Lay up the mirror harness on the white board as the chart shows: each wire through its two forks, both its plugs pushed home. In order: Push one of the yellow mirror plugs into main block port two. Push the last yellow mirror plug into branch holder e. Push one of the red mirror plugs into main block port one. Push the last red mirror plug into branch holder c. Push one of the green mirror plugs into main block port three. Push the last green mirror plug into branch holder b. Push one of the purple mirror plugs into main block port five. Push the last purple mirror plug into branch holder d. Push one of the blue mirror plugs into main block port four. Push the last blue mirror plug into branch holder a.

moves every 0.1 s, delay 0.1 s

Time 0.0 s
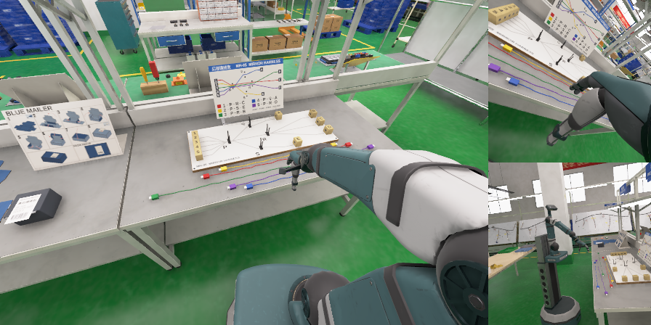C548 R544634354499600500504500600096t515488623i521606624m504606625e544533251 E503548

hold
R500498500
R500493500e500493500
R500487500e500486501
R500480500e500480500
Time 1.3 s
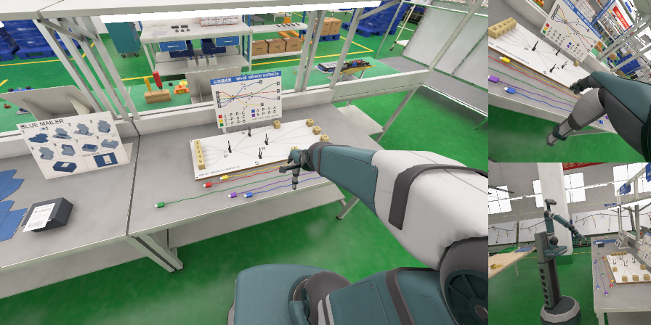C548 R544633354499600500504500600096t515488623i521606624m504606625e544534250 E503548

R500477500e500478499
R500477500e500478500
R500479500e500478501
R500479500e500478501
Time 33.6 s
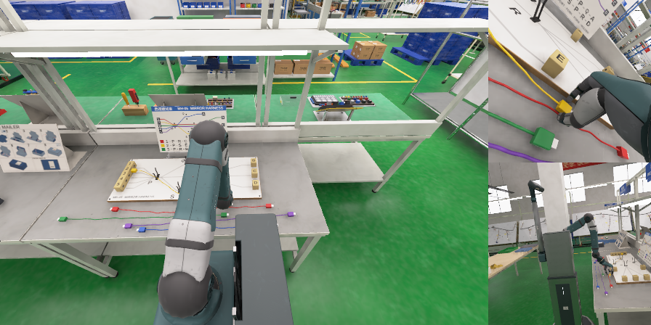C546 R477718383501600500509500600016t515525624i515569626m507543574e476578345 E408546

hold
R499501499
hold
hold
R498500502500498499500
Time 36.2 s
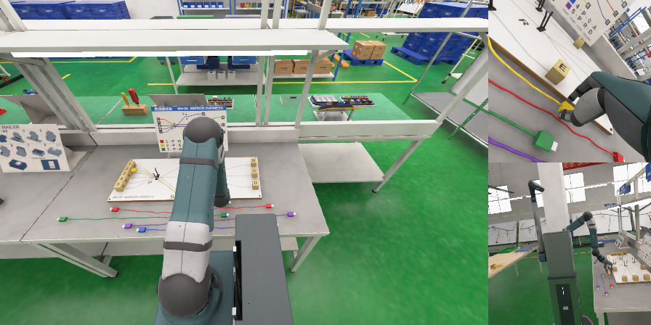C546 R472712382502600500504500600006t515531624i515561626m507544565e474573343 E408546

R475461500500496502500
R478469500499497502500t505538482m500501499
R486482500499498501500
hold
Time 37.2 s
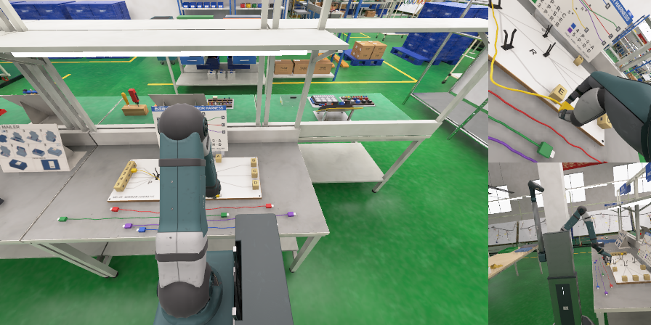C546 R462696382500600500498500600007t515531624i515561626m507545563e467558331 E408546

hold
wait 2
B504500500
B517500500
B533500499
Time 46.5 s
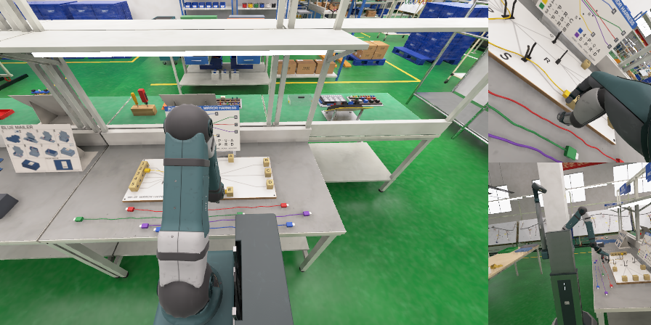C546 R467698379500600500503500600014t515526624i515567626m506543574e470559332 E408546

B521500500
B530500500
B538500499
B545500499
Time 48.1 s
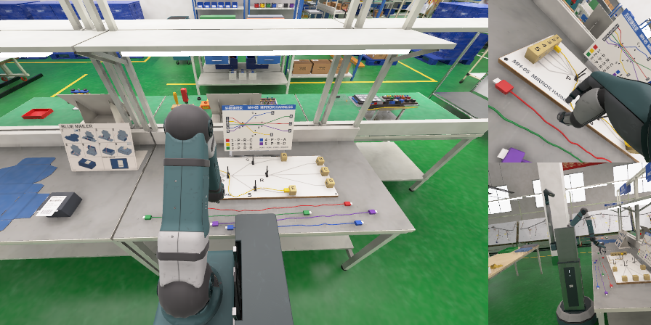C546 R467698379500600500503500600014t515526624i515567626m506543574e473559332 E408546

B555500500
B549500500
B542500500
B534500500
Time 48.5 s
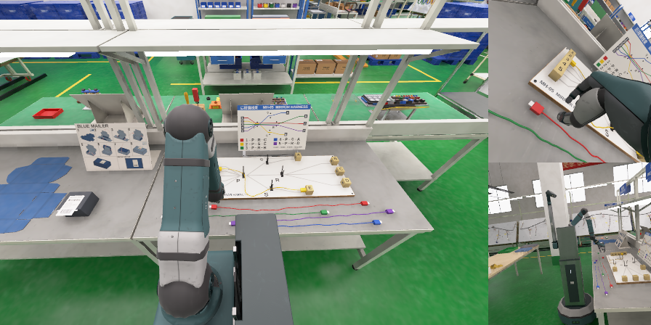C546 R467698379500600500503500600014t515526624i515567626m506543574e472559332 E408546

B526500500
B516500500
B508500500
hold
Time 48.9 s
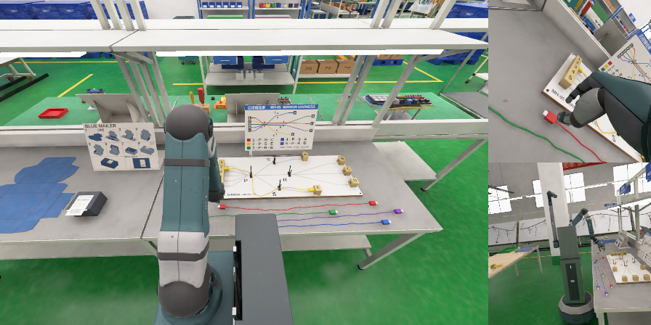C546 R468698379500600500503500600014t515526624i515567626m506543574e471559332 E408546

hold
hold
hold
R503511500t500497500i500503500
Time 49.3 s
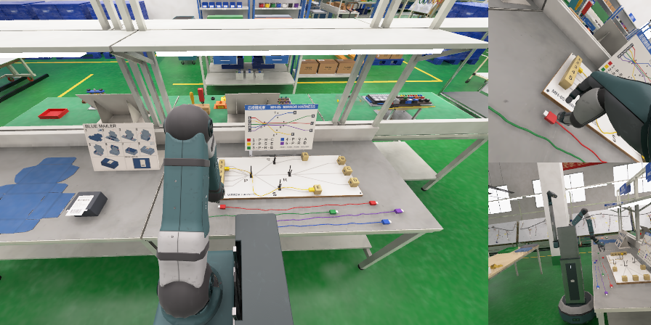C546 R467698379500600500503500600014t515526624i515567626m506543574e470559332 E408546

R507522501500500499500
R510531502500501499500
R510534501500501499500
R507532500
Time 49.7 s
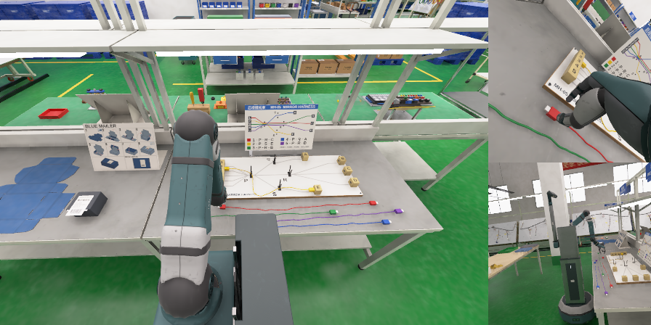C546 R470708379501600499504501600018t515524624i515570626m506543574e471566338 E408546

R504528500500500499500
R502521500
R501515500
R500508500
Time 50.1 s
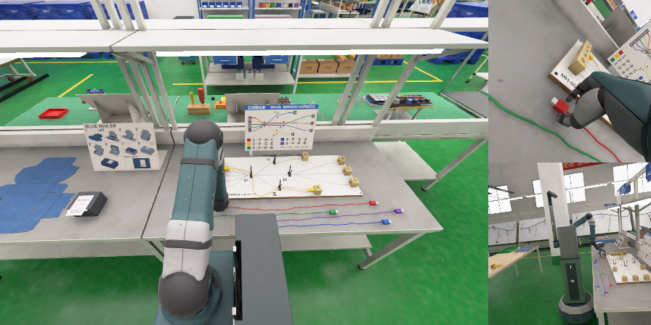C546 R472718379502600499504501600018t515523624i515570626m506543574e473577345 E408546

hold
R500500500
hold
Rt500505500i500494500
hold
Rt500505500i500494500
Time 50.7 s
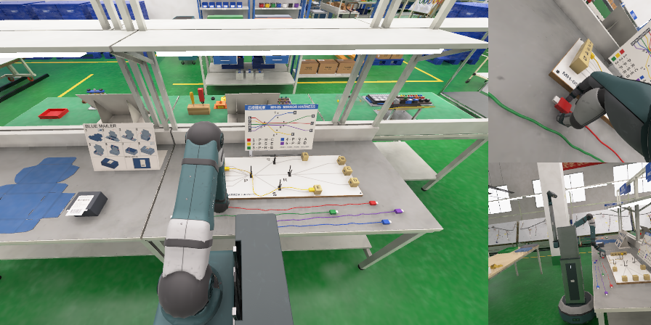C546 R472720379502600499504501600017t515524624i515569626m506543574e473579346 E408546

Rt500504500i500494500
Rt500504500i500494500
Rt500505499i501493498
Rt502519494i504479492m500500498
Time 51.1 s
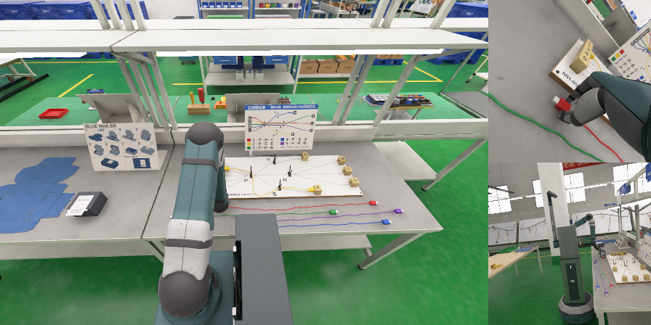C546 R472720379502600499504501600009t515529625i515563626m506543574e473579346 E408546

Rt503532486i506468484m500500497
Rt504537483i506465481m500500497
Rt505537482i506464480m500500497
Rt505536483m500500497
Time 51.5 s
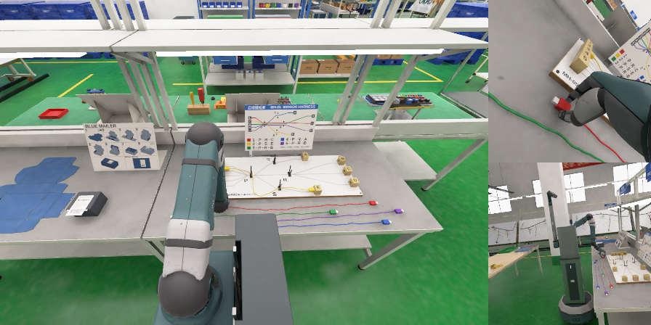C546 R472720379502600499504501600006t515531624i516561626m506544571e473579346 E408546

Rm500500497
Rm500500497
R500497500
R499485500m500500497
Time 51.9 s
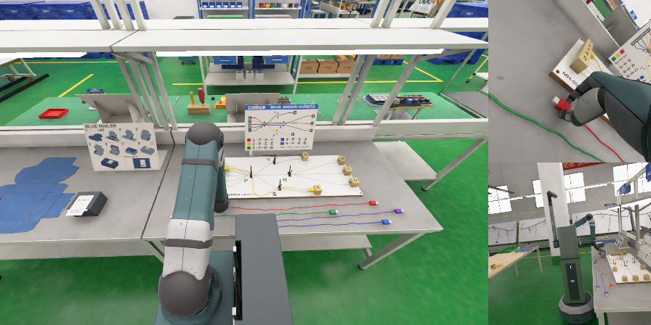C546 R472720379502600499504501600006t515531624i516561625m506544568e473579346 E408546

R497471500500499500500
R490460498500498501500t506536483m500500497
R484456498500497501500
R482460498500497501500
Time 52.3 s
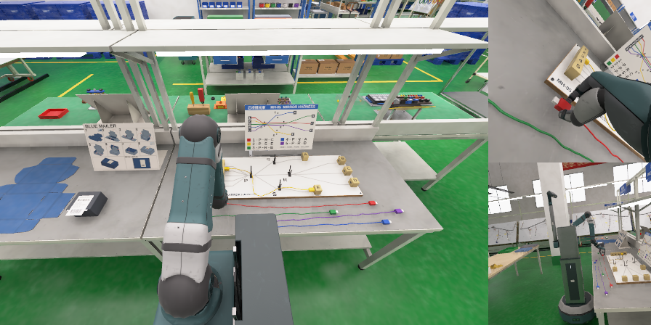C546 R470709379502600499503501600006t515531624i516561625m506544565e471569340 E408546

R484469498500497501500m500501499
R490482499
hold
hold
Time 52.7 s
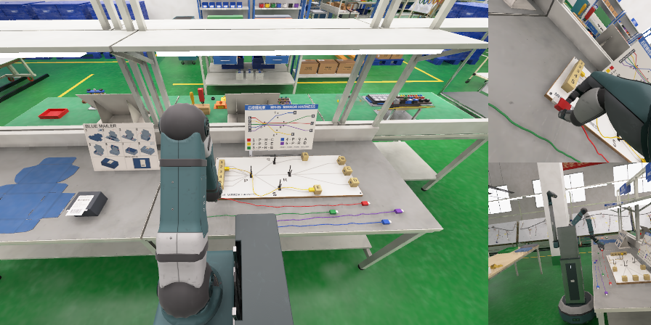C546 R464696378501600500499500600007t515531624i516561625m506545563e468557330 E408546

hold
R499500500
B499500500
B491500500
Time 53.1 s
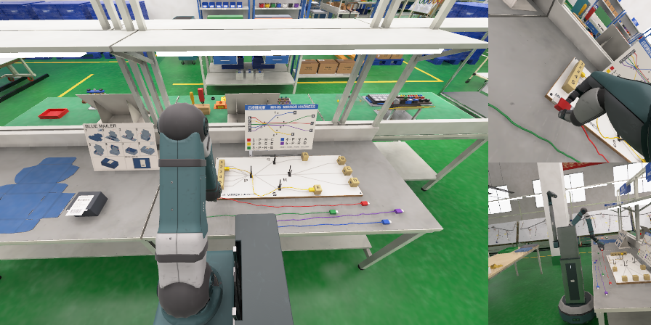C546 R463696378500600500499500600007t515531624i516561625m507545563e468557330 E408546

B479500499
B471500499
B475500499
hold
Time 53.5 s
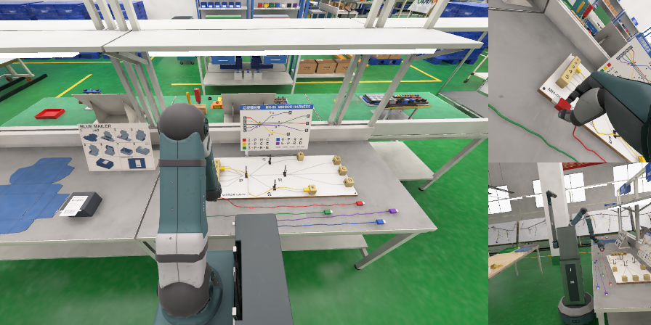C546 R463696378500600500499500600007t515531624i516561625m507545563e465557330 E408546

hold
hold
hold
hold
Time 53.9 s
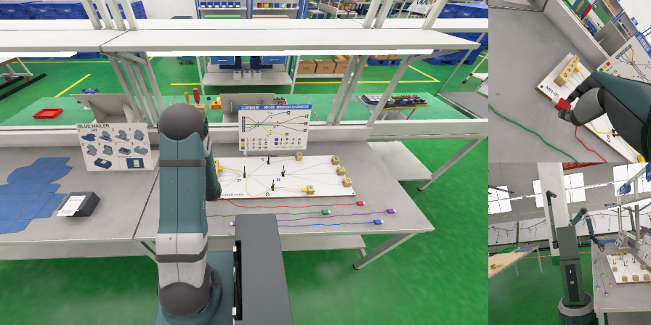C546 R464696378500600500499500600007t515531624i516561625m507545563e468557330 E408546

hold
hold
hold
hold
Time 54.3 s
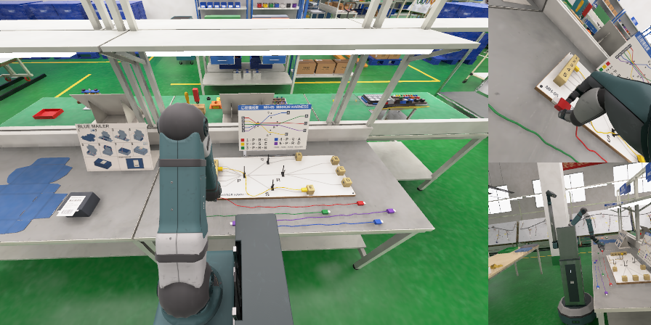C546 R464696378500600500499500600007t515531624i516561625m507545563e468557330 E408546

hold
R511500510500503500500
R524500521500506500500
R535500530500508499500
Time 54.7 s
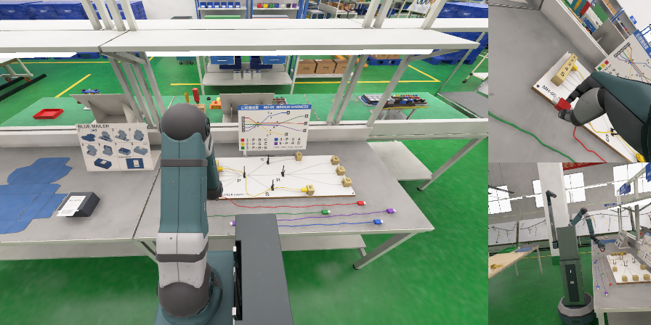C546 R467696381500600500502500600007t515531624i516561625m507545563e469558331 E408546

R541500534500508499500
R544500536500508499500
R545499537501508499500
R546499537501508499500
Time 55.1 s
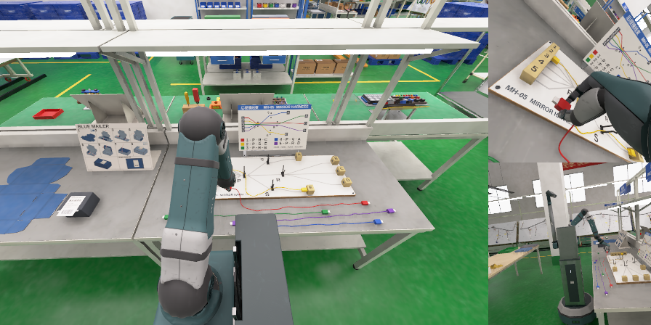C546 R483696395501600499513501599007t515531624i516561625m507545563e476561333 E408546

R546499537501507499500
R546500537500506499500
R544500537500506499500
R538500540
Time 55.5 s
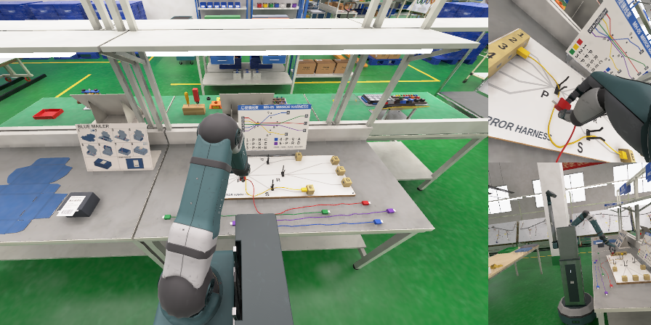C546 R501696411502600499523501597007t515531624i516561625m507545563e485567337 E408546

R528499543501502499500
R508500542501499499500
R487500537501496500500
R467500525501493500500
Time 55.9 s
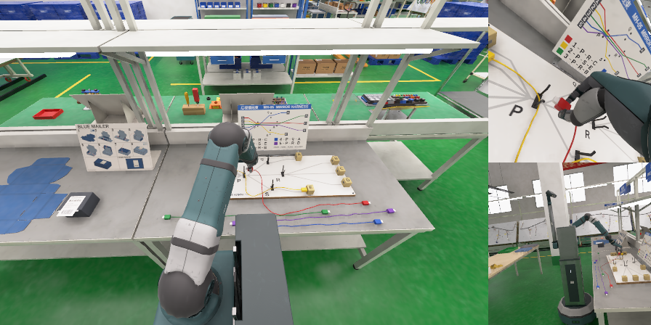C546 R509696428502600499524500597007t516531624i516561625m507545563e489577342 E408546

R457502513501492500500
R458509504501493500500
R467518501500494500500
R477525502500496500500
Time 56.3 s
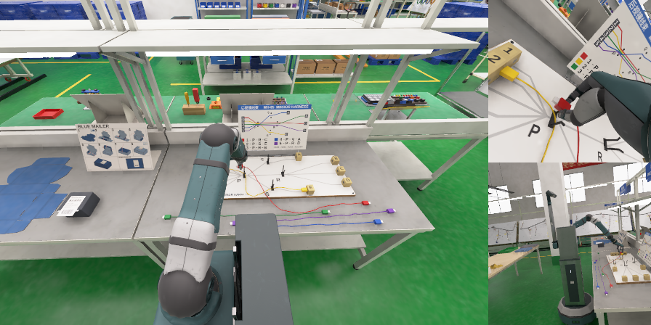C546 R493699434502600500514500599007t516531624i516561625m507545563e482580346 E408546

R483526506500497500500
R480518516500496500500
R473508527501495500500
R467501534501494500500
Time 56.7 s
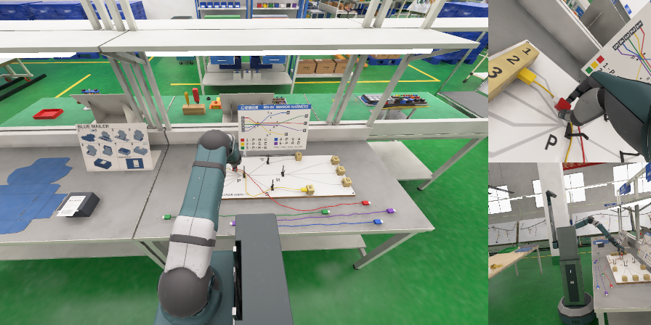C546 R485707438503600500508500600007t516531624i516561625m507545563e478588350 E408546

R466501535500494500500
R468505528500495500500
R472510517501496500500
R478510507501497500500
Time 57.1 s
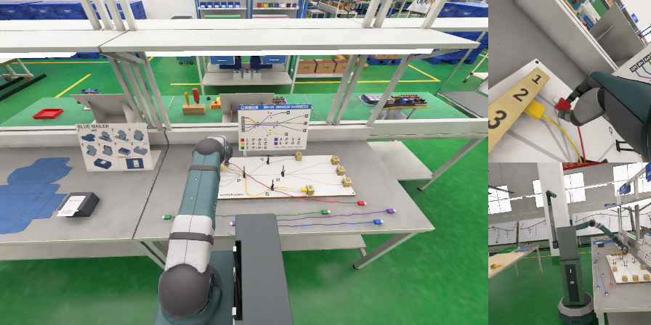C546 R472709451503600499500501600007t516531624i516561625m507545563e472599354 E408546

R482507502501498500500
R490504500
hold
R499500500500500500500
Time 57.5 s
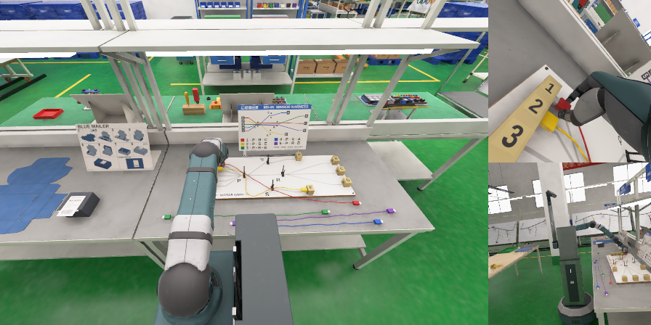C546 R466712452502600501498500600007t516531624i516561625m507545563e469603355 E408546

hold
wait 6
R499500499
R497500499500499500500
R495500500
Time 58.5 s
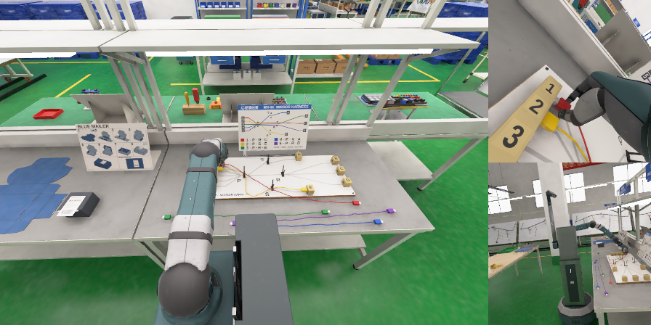C546 R466712452502600500498500600007t516531624i516561625m507545563e469603355 E408546

R495500500
R496500500
hold
hold
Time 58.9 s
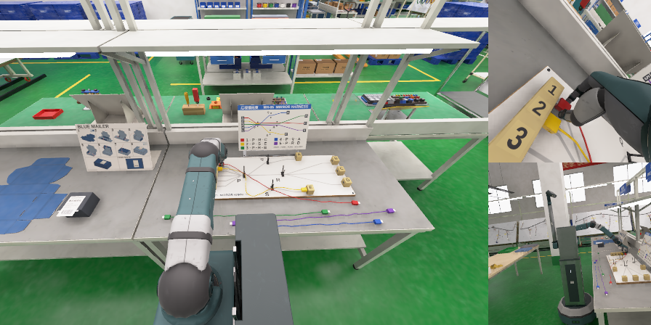C546 R464712452502600500497500600007t515531624i516561625m507545563e468603355 E408546

hold
R496500498500499500500
R493500496
R491501495500499500500
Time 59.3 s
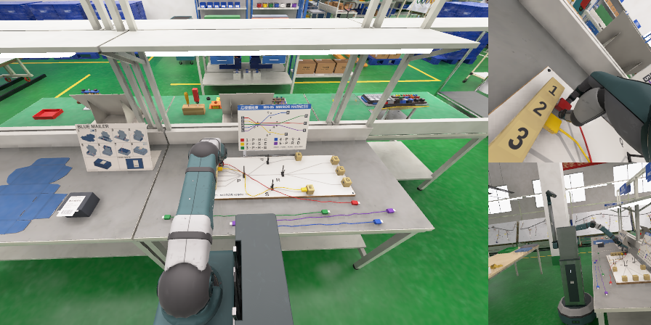C546 R464712452502600501496499600007t515531624i515561625m507545563e468603355 E408546

R490502495500498500500
R488502495
R486502494499498500500
R485502494499498500500
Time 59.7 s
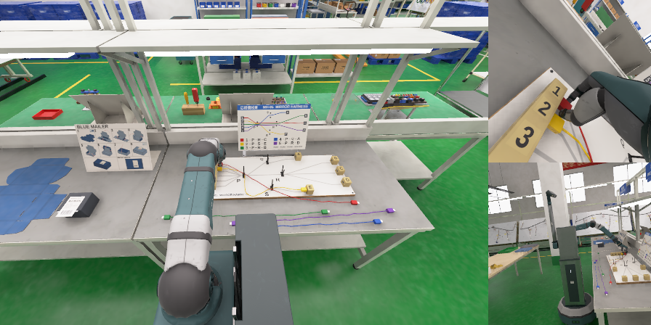C546 R461712451502600501495499600006t515533624i515563626m507545563e466602355 E408546

R486502494
Rt507533484
R489502494
hold
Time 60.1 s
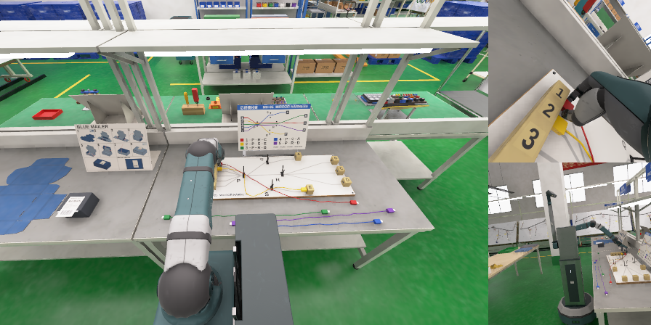C546 R460712450502600501494499600005t510535623i515565626m507545563e465602354 E408546

hold
R496500500t507524490i506468487
R502498504499500500500t503509497i502488497
R503498504t500499500i500501500
R501499503500500500500t500498500i500504500
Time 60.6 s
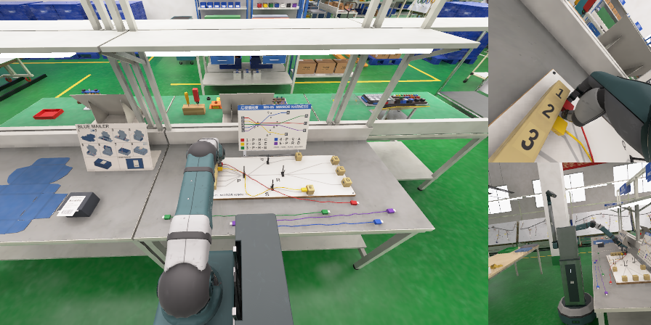C546 R461712451502600501495500600006t510533623i515564626m507545563e466603355 E408546

R501499502500500500500t500498499i500507500
R501497501i500505500
R502489500500501500500
R501480499500501501500
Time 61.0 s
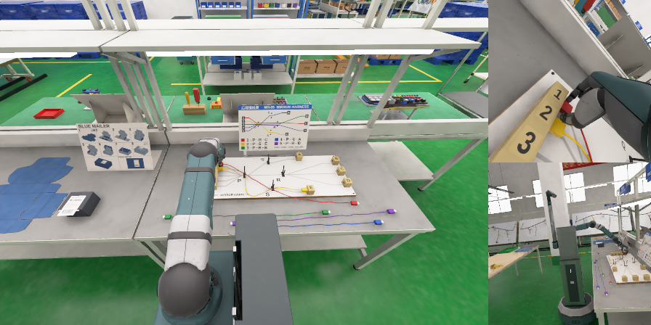C546 R462711452503600500495500600014t510528623i515570626m507545563e467603355 E408546

R501469495500502501500
R501464489499502501500t502499501i500498500m500499505
R503469476499502501500t504498501m500499506
R505481462499502501500t504498501i500497499m500500506
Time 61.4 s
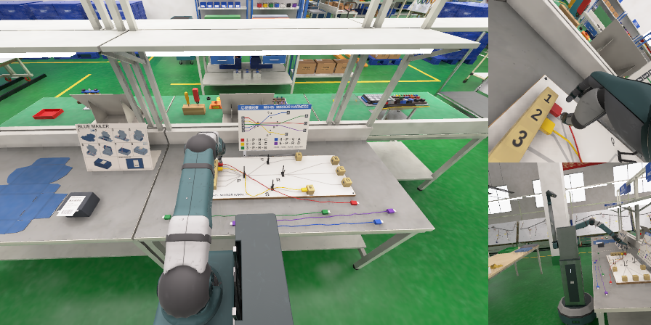C546 R463700450501600500497500600013t510529623i515570626m507544564e467592352 E408546

R507491453t503499501m500500502
R508497449499501500500m500500502
R508500447499502500500m500500502
R508501447
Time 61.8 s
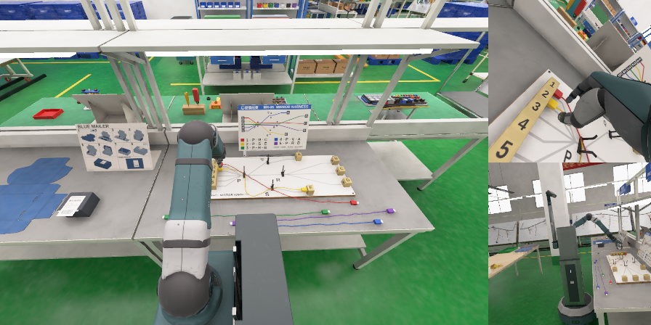C546 R465695432500600500500500600014t514527624i515567625m507544569e468576345 E408546

R509501447499502500500t501500500m500500502
R509501446499502500500m500500502
R509501447499502500500m500500502
R509502448499502500500m500500502
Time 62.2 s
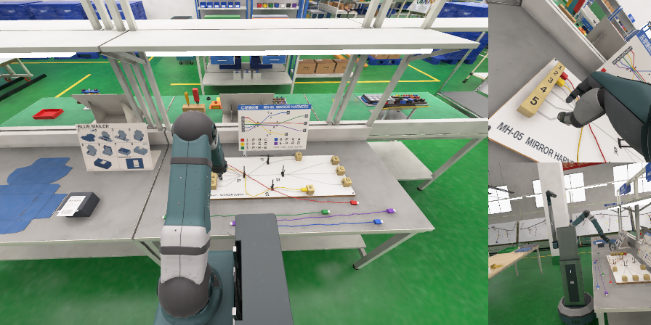C546 R469695410500600500503500600013t515527624i515567625m507544572e470565337 E408546

R510504450499503500500
R511506453499503500500
R510507459499503500500
R508506468
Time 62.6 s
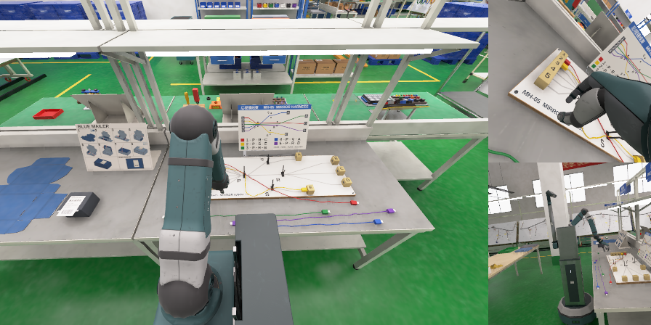C546 R473696389500600500507500600013t515527624i515567625m507543574e472560332 E408546

R505504482500501500500
hold
hold
R500500500
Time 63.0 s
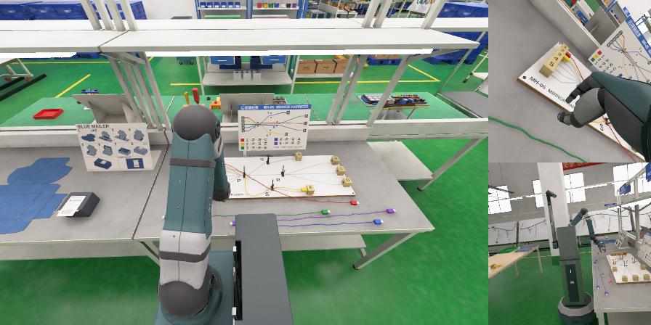C546 R475698380500600500509500600013t515527624i515567625m507543574e474559332 E408546

hold
B497500500
B491500500
B484500500
